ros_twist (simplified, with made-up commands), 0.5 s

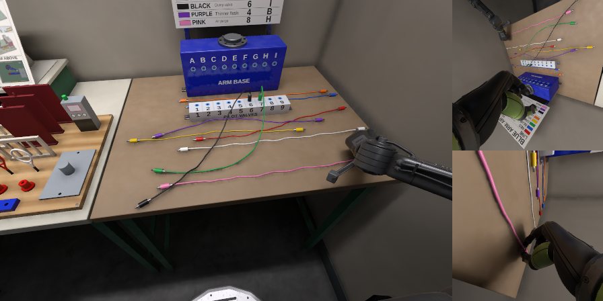R 447 -501 16, 4 -73 -68, 100 4 1, 0, tips 15 35 122, 21 57 124, 7 44 69, -10 40 62, -21 40 55. L 629 163 483, 80 1 -59, 39 75 54, 14, tips 15 -26 125, 15 -67 125, 6 -44 75, -10 -40 66, -21 -39 59. Base. Head -8 49. Camera 99 -12 505, 65 -9 -75, -14 -99 0

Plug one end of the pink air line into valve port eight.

right_twist: {linear: {x: 0.000, y: 0.000, z: 0.000}, angular: {x: 0.00, y: 0.00, z: 0.00}}
right_gripper: {position: 0.000}
right_thumb: {thumb_x: 0.004, thumb_y: 0.006, thumb_z: -0.001}
right_index: {index_x: 0.000, index_y: -0.005, index_z: -0.002}
right_middle: {middle_x: 0.000, middle_y: 0.000, middle_z: -0.009}
right_ring: {ring_x: 0.000, ring_y: 0.002, ring_z: -0.006}
right_little: {little_x: -0.002, little_y: 0.003, little_z: -0.004}
left_twist: {linear: {x: 0.000, y: 0.000, z: 0.000}, angular: {x: 0.00, y: 0.00, z: 0.00}}
left_gripper: {position: 0.014}
left_thumb: {thumb_x: 0.000, thumb_y: 0.000, thumb_z: 0.000}
left_index: {index_x: 0.000, index_y: 0.000, index_z: 0.000}
left_middle: {middle_x: 0.000, middle_y: 0.000, middle_z: 0.000}
left_ring: {ring_x: 0.000, ring_y: 0.000, ring_z: 0.000}
left_little: {little_x: 0.000, little_y: 0.000, little_z: 0.000}
cmd_vel: {linear: {x: 0.000, y: 0.000}, angular: {z: 0.000}}
head: {pan: 0.00, tilt: 0.00}
